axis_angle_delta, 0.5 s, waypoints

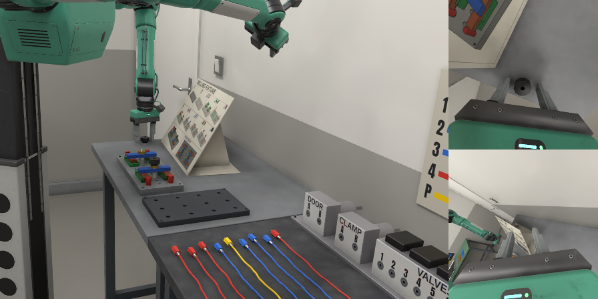R 630 42 449, -3 87 -48, 83 -25 -51, 40. L 133 499 16, -1 0 -100, -65 -76 0, 58. Base. Camera 727 -1286 549, -14 95 -29, 98 16 6

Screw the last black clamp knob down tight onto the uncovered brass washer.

right position: -0.1 -0.1 0.0
left position: 0.0 -0.1 0.0; rotation: 0.27 -0.61 -0.75 0.1; gripper: 2.4
base: 0.0 0.0 0.0
